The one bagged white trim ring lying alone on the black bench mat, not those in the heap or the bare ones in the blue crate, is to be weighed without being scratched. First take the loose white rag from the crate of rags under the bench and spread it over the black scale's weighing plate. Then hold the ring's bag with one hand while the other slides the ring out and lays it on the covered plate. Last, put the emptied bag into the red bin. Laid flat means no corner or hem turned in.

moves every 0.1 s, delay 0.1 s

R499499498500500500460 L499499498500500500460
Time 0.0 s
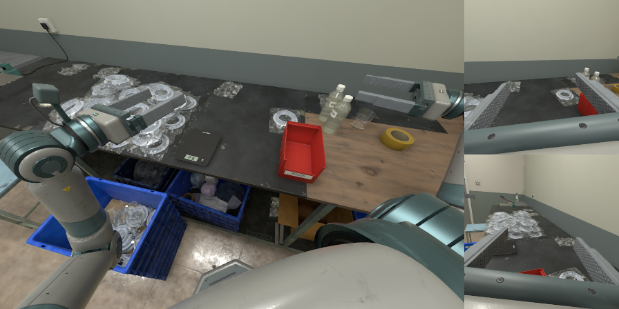C550 R597561371420507559560505580128e635618275 L456558353554507584583480448128e405633274

R494500498500500500460 L498493498500500500460
R486503496499499500460 L496484499501501501460
R472507494499498501460 L492469499502502503460
R459512492498497501460 L488456500503502504473
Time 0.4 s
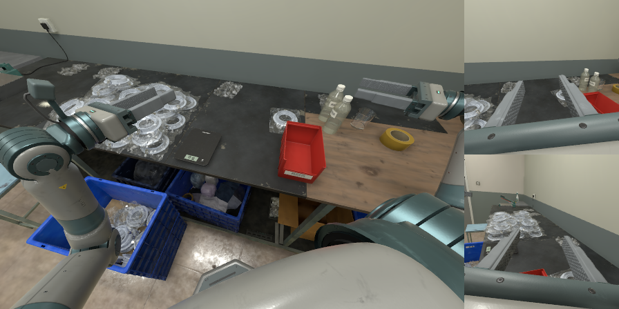C550 R593563371419507559559506580053e634619275 L455553353555507583583481447048e403629277

R447516490497496502483 L485443500503503506500
R440518489497495502500 L484436500504503506500
R436519487496494502500 L483432500504504506500
R435519487497494502500 L483431499504504506500e474434533
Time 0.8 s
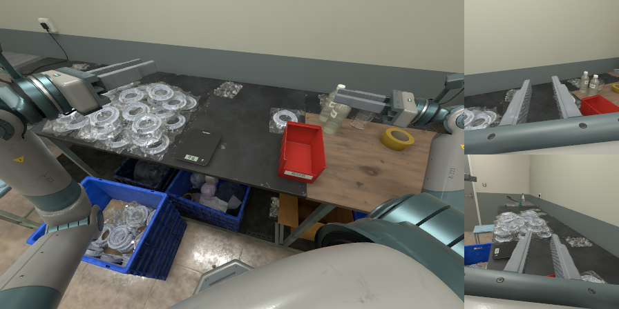C550 R574569368416508554555510583036e630625273 L450534354557508582582489444040e392610290

R435519487496494502500 L483432499504504506500e478434528
R435519487497495502500 L484436499504503506500e482438523
R435519487496495502500 L486446499504502505500
R435519487497495502500 L489459499503502504500
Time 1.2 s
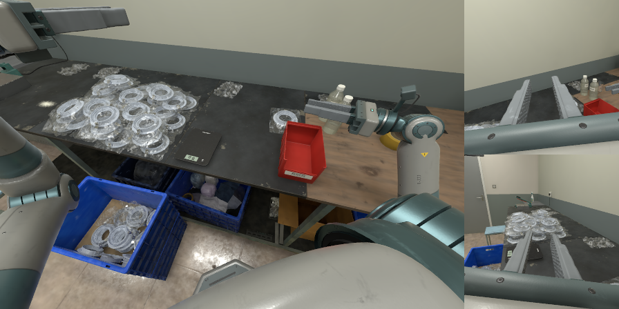C550 R553576364413508549549515586036e625630272 L445513354560509580580497440040e385589298

R435519487496495502500 L493474499
R435520488496494502500 L496486499
R435521489496494502500
R436522490496495502500
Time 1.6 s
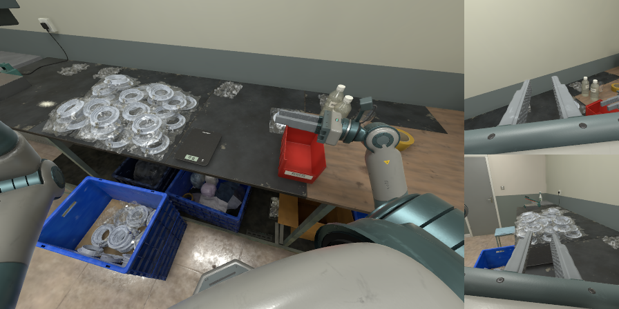C550 R531583361410508543544520588036e619634275 L443506355561509579579500439040e384582300

R437525492494495501500
R438528492492495500500
R440532491490496499500
R442536488488496498500 L500499498
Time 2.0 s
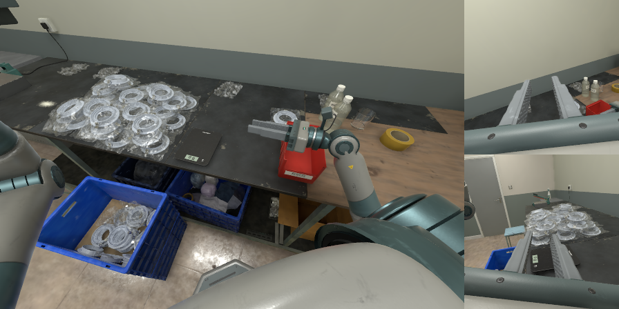C550 R510592358408510537538528588036e609640280 L443506355561509579579500439040e384582300

R444539485486497497500
R447541481484497496500e460520505
R449544479483497495500e459519501
R452546478483497494500e460518500
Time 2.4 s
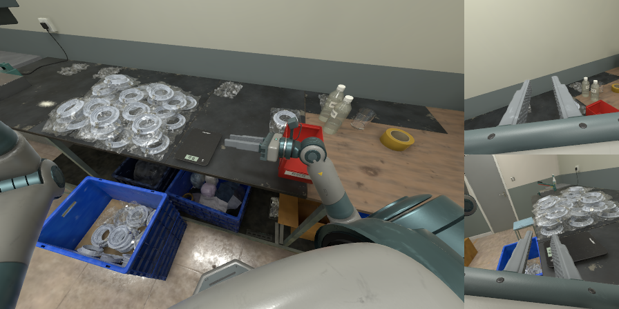C550 R492605353407518532537541583036e596647281 L443506354561509579579500439040e384582300

R454548477483497492500
R456549475484497489500
R458549472486496487500 L500499498
R460549467488495484500
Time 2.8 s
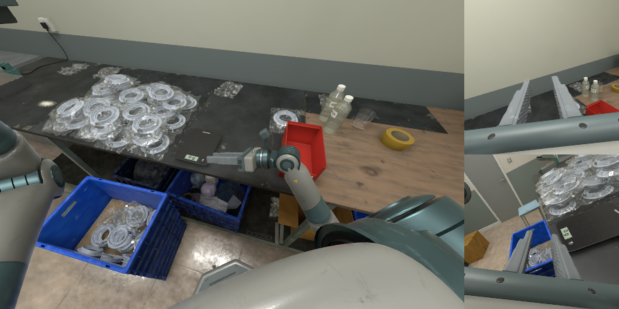C550 R476622345409533523539552576036e584651281 L443506354561509579579500439040e384582300

R463548463491494482500
R467545460494494480500
R472541459496493479500
R477537461498493480500
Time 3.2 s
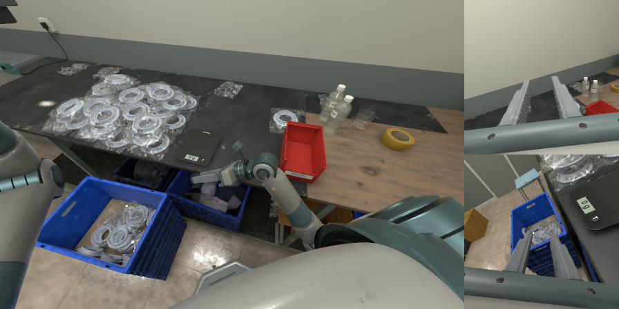C550 R465638333417554514545550574036e573654283 L443506354561509579579500439040e384582300

R482530467498494483500
R487522475499496487500
R492513484499497492500
hold
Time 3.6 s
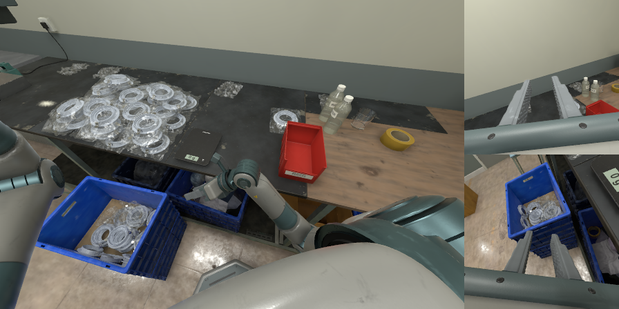C550 R459646324427567509549543576036e566654285 L443506354561509579579500439040e384582300

R499502496500499498500
hold
R501499499
hold
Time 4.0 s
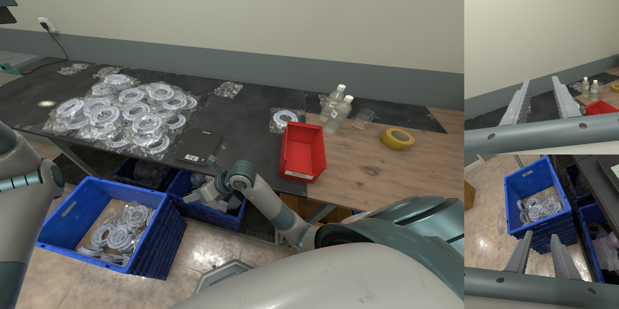C550 R459647323428569508549542576036e565654285 L443506354561509579579500439040e384582300

hold
hold
R501499499 L502498498
hold
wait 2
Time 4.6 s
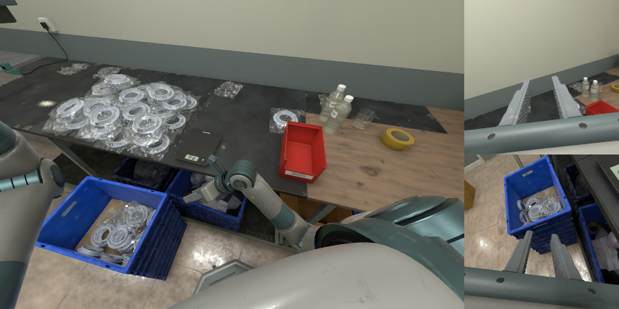C550 R459647323428569508549542576036e565654285 L444506354561509579579500439040e384582300

hold
L501500498
R500502499e498503499 L501502498
R501506499e498507499 L501506499e501509500
R501511499e498512499 L500510499e501513500
R501515499e499516501 L500515499e501517500
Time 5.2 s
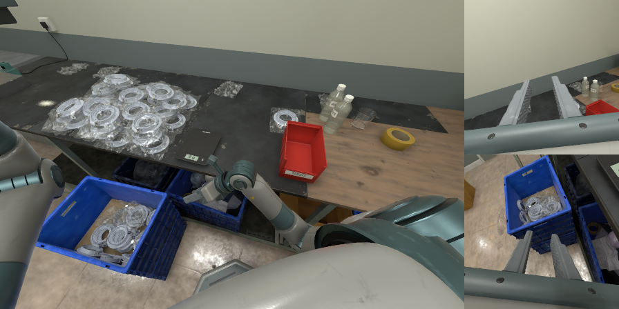C550 R459647323428569508549542576036e565655285 L444506354561509579579500439040e384582300

R500518499e499520501 L501519499e501521500
R500522499e499523501 L501522499e501525500
R500526499e500525500 L501526499e501528499
R500530499e502526498 L501529498e500532498
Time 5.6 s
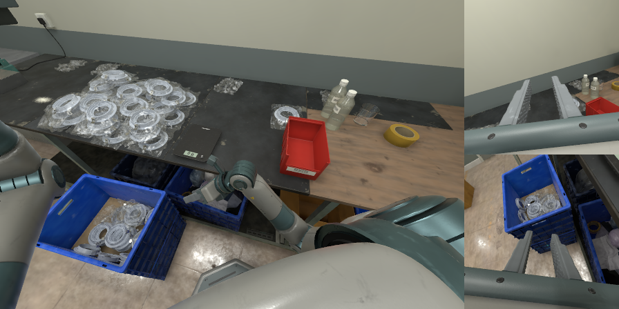C550 R459647323428569508549542576036e565655285 L444506354561509579579500439040e384582300

R501531499e503526498 L501530498e500533498
R501528499e501526500 L501528498e500530499
R501526499e500527501 L501527499e500529499
R500525500e499527502 L501525499e500528500
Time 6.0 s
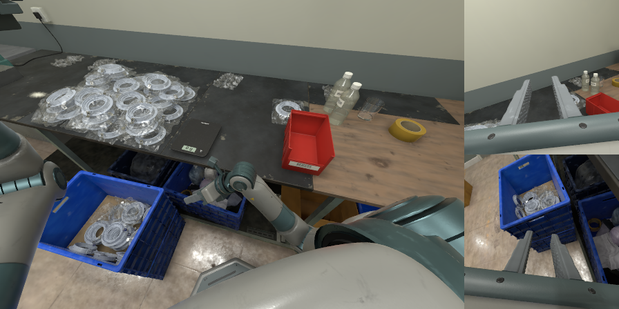C550 R459649323428569508549542576036e566655284 L444507354561508579579500439040e384584299

R500525500e499527501 L501525499e500528500
R500526500e499526501 L501525499e501527500
R500526499e500526500 L501526499e501528500
R501525499e500526501 L501526499e501528500
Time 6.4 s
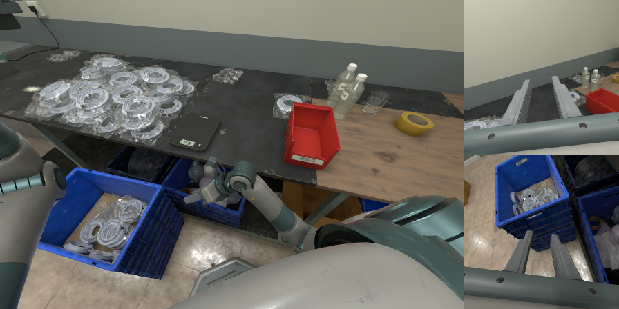C550 R459649323428569508549542576036e566655284 L444507354561509579579500439040e384584299

R501524499e499526502 L501525499e500527500
R501525499e500527501 L500525499e500527500
R500525499e499527501 L500525499e500527500
R500527499e500527500 L500526498e500529499
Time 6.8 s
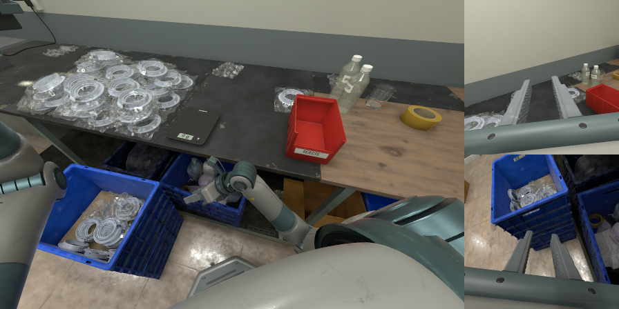C550 R459649323428569508549542576036e566655284 L444507354561509579579500439040e384584299

R500526500e500526501 L501526498e500528500
R500526500e500526501 L501526499e500528500
R501525500e500526501 L501525499e500527500
R501525499e499526501 L501525499e500527500
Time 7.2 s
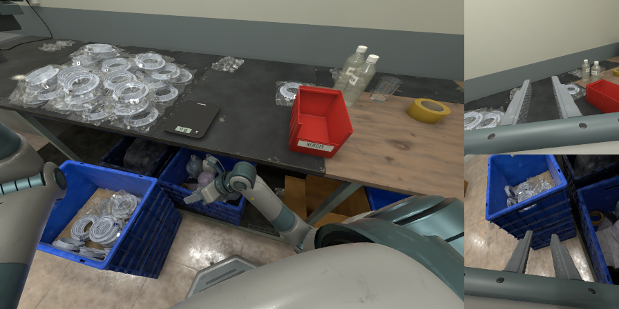C550 R459649323428569508549542576036e566655284 L444508354561509579579500439040e384584299

R501525499e499526501 L501524499e500527500
R500525499e499526501 L501524499e500527500
R500524499e499526501 L501524499e500526500
R500524499e499526502 L501525499e500527500
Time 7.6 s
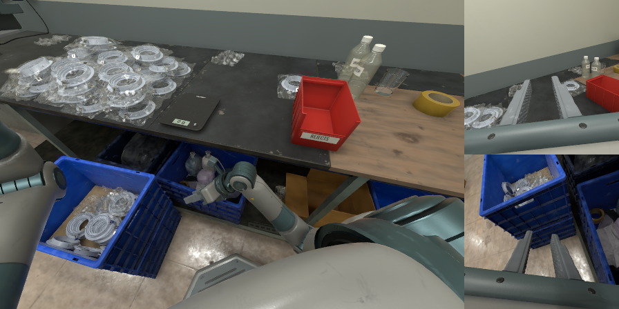C550 R459649323428569508549542576036e565655284 L444507354561508579579500439040e384584299

R500526499e500526501 L501526499e500528500
R500526500e500526501 L501526499e501528500
R501526500e500526501 L500525499e501527500
R501525500e500526501 L500525499e501528500
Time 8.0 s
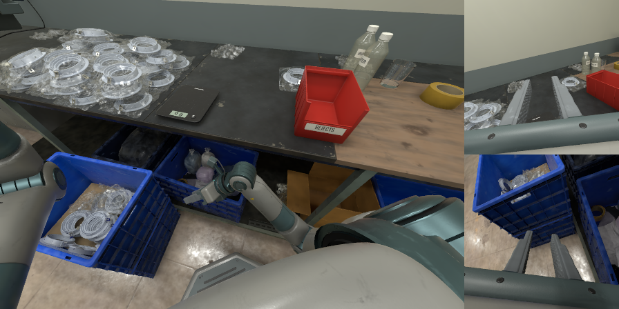C550 R459649323428569508549542576036e565655284 L444508354561509579579500439040e384584299

R501525499e499526501 L500525499e500527500
R500525499e499526501 L501525499e500528500
R500526499e500526500 L501526499e500528499
R500524499e499526501 L501524498e500526500
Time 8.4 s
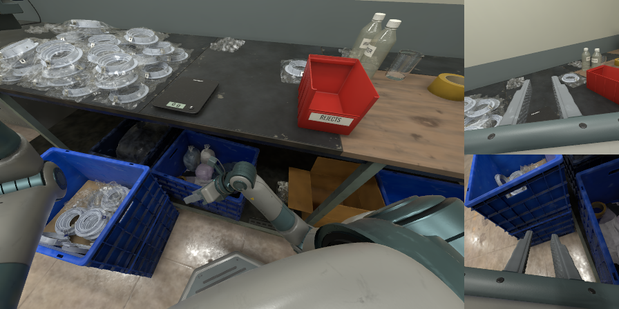C550 R459649323428569508549542576036e565655284 L444507354561509579579500439040e384584299

R500526500e500526500 L501526499e500528500
R501525500e500526501 L501525499e500527500
R500526500e500526501 L501526499e500528500
R501525499e500526501 L501525499e500527500
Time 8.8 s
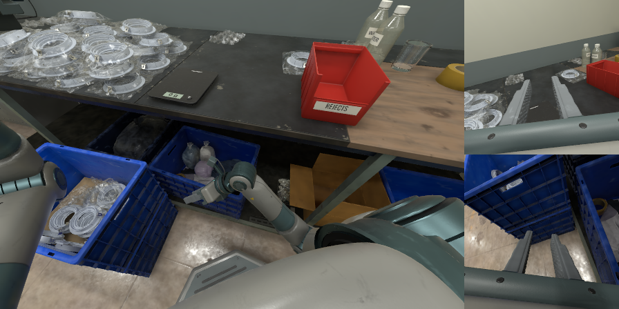C550 R459649323428569508549542576036e565655284 L444508354561509579579500439040e384584299

R500524499e499526501 L500524499e500526500
R500524499e499526501 L500524499e500526500
R500525500e499526501 L500524499e500527500
R500525500e500526501 L501525499e500527500
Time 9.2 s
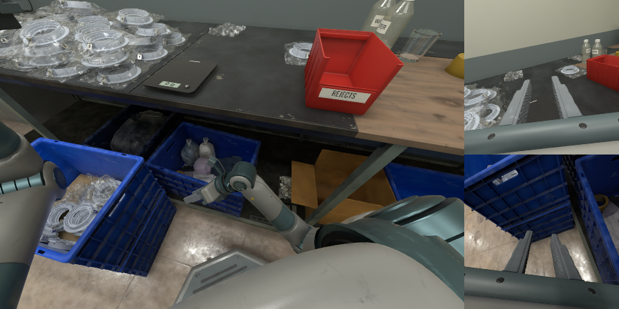C550 R459649323428569508549542576036e565655284 L444507354561509579579500439040e384583300

R501524500e499526501 L501523499e500526501
R501520499e498526503 L501521499e500523502
R501517499e497523504 L501517499e500519502
R500512499e498517503 L501512499e500514501
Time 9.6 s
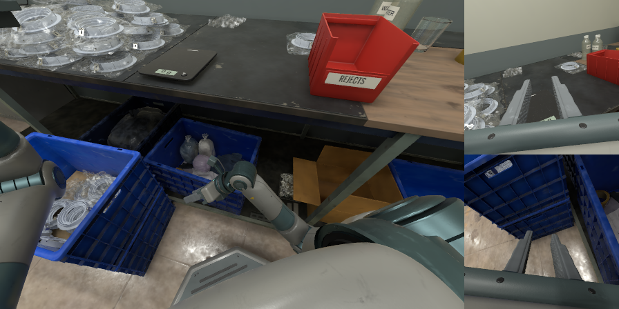C550 R459647323428569508549542576036e565655285 L444506354561509579579500439040e384582300

R500509500e499510502 L501507499e500510501
hold
R500502499
L500501499
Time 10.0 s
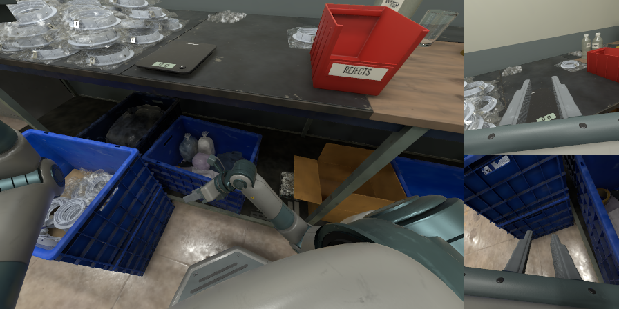C550 R459647323428569508549542576036e564654285 L444505354561509579579500439040e384582300

hold
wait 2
L501499499
R501501504500500499500
R503503510501500495500
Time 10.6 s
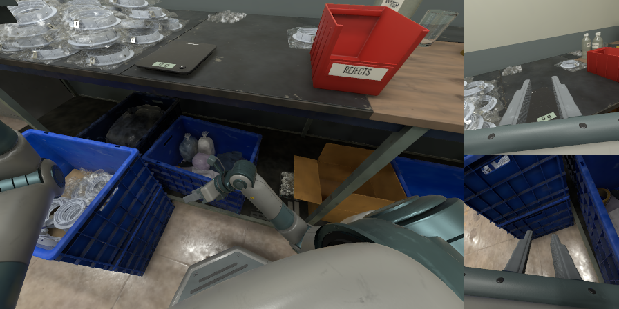C550 R459647323428569508549542576036e564654285 L444506354561509579579500439040e384582300

R505506521502500490500
R507510532503499485500
R509513542503499481500e494477562
R511515548504499478500e500466576
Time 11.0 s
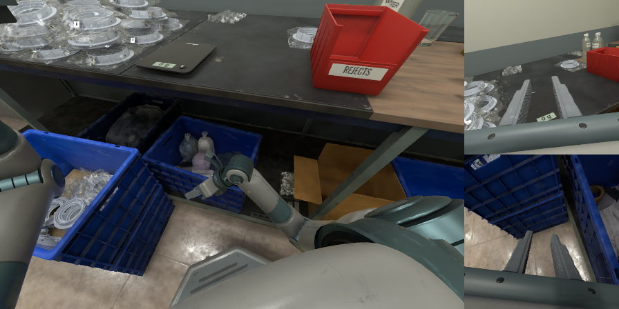C550 R461650331436577509553535577036e561651297 L444506354561509579579500439040e384582300

R513515552504498477500e506455585
R514514555504498476500e506447585
R517514558504497478500e510441581
R520514562503496481500e511443567
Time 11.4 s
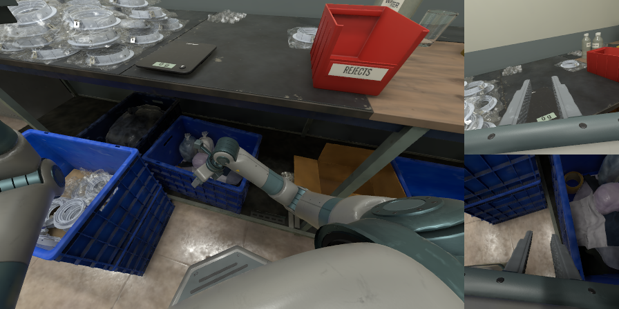C550 R464655348459590512558516580036e563635326 L444506354561509579579500439040e384582300

R523514565501494486500e513455547
R525513565500493492500
R526512564499492496500
R526512563498491499500
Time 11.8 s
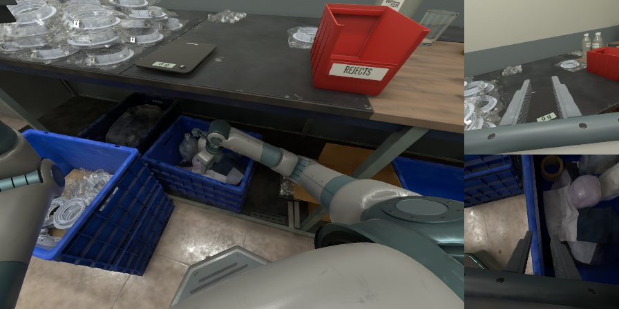C550 R472660369473596511554506584036e568621339 L444506354561509579579500439040e384582300

R525516560499491499500
R523524554500492499500
R520533544501494497500
R516540534503496496500
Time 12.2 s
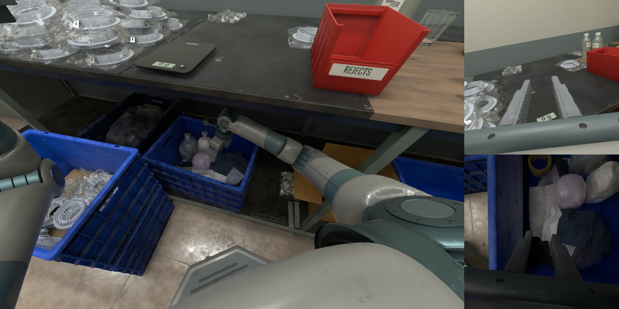C550 R480667389474596506545507589036e570616343 L444506354561509579579500439040e384582300

R511540522504498495500
R507536512504499495500
R504525505
R501513502
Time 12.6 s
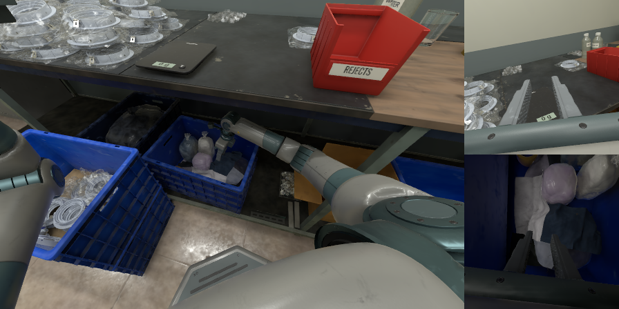C550 R484680397479597508543502590036e568617342 L444506354561509579579500439040e384582300

hold
R499500499501500500500
hold
R500499499
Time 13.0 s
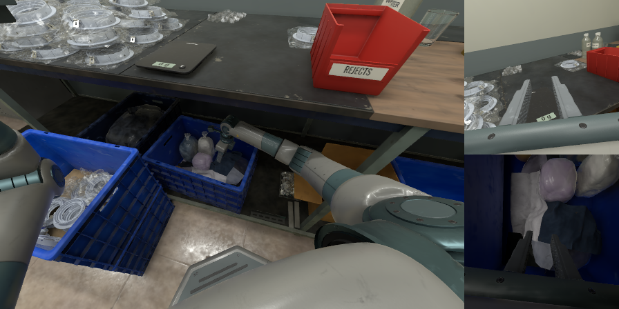C550 R484682397479597509543501590036e567617342 L444506354561509579579500439040e384582300

R500500499
R501507498499500498500
R502515495499500497500
R504528491498500494500
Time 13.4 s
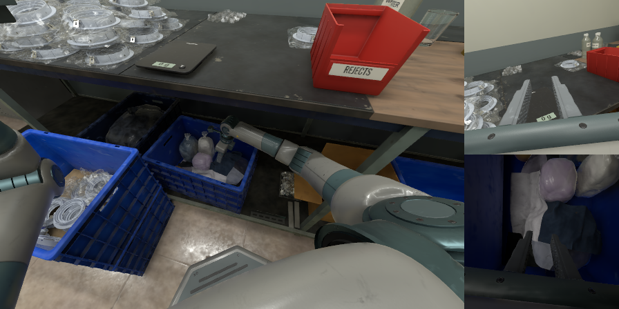C550 R484683397480598509543501590036e566618342 L444506354561509579579500439040e384582300

R506538488497501492500
R507545487496501491500
R507547487496501492500e477514490
R506544490498501494500e480513490
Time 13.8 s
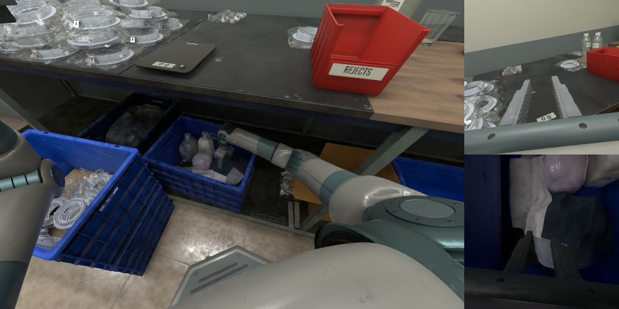C550 R486696393489599505544500590036e561621340 L444506354561509579579500439040e384582300

R505539492499501496500e483512491
R504534496500500497500
R503531497
R502528498
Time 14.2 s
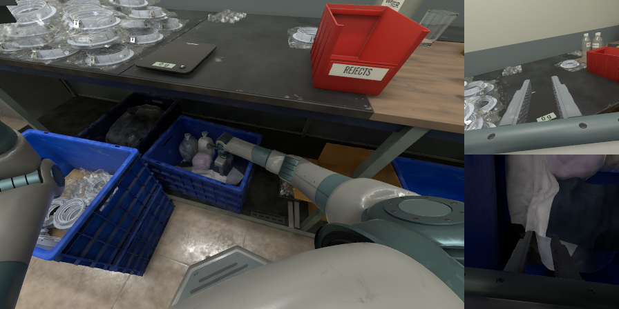C550 R487710391494600503544500590036e556624337 L444506354561509579579500439040e384582300

R502523499
R501514499
hold
hold
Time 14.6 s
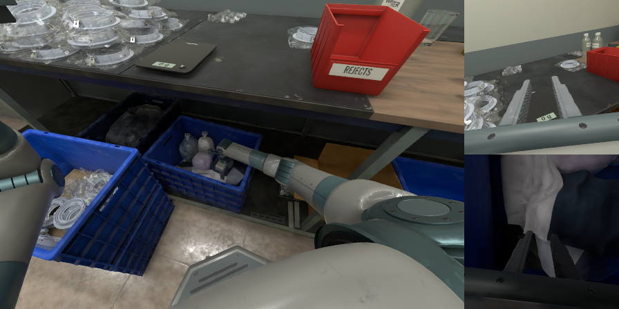C550 R488717391494600503544500590036e554626336 L444506354561509579579500439040e384582300

hold
R500499500
R500501500
R500504500
R500505500
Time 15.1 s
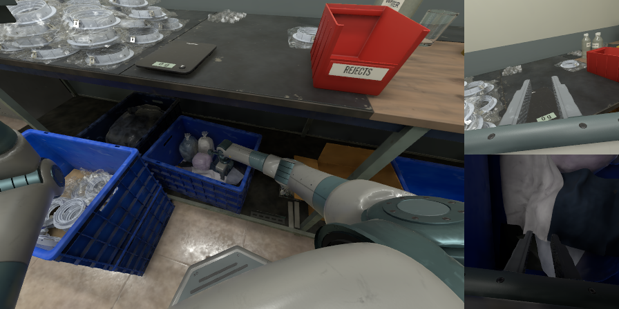C550 R488718391494600503544499590036e554626335 L444506354561509579579500439040e384582300

R500506499
R500506499
R500506499
R499506500
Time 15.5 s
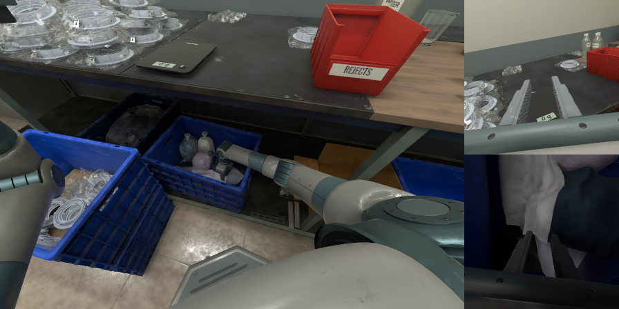C550 R488720391494600503544499590036e553626335 L444506354561509579579500439040e384582300

R499506500500501501500
R499507499
R501499499500500500500
hold
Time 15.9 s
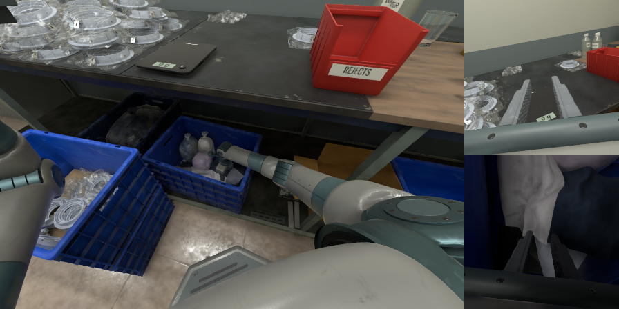C550 R488721391494600504545499589035e552627335 L444506354561508579579500439040e384582300

hold
hold
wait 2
R500500498
R499501497
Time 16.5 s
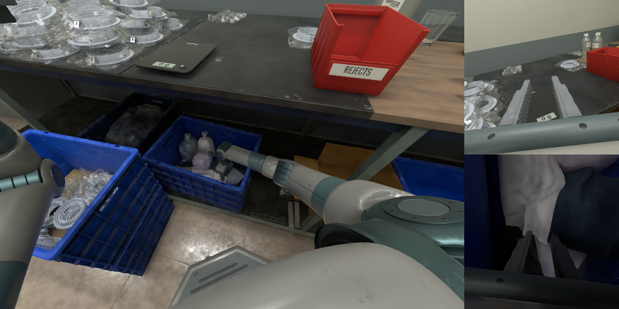C550 R488721391494600504544499590035e553627335 L444506354561509579579500439040e384582300

R498503495
R497503493
R496505491
R495506490
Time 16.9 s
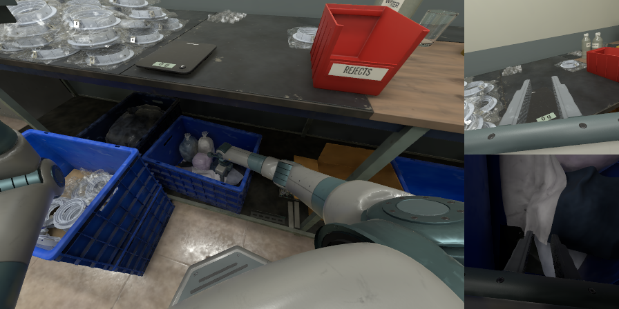C550 R487722389494600504544499590035e552627334 L444506354561509579579500439040e384582300

R495506490
R495507490
hold
R499503496
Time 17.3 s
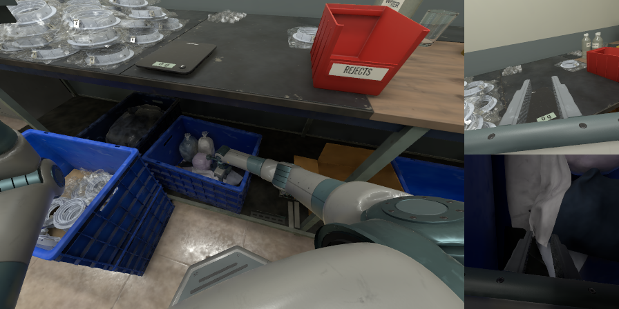C550 R485724386494600504544499590035e552629333 L444506354561509579579500439040e384582300

hold
hold
hold
hold
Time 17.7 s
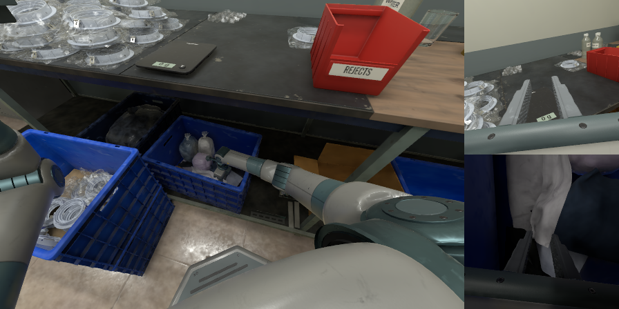C550 R485724386494600504544499590035e552629333 L444506354561509579579500439040e384582300

hold
hold
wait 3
R501492502
R502486504
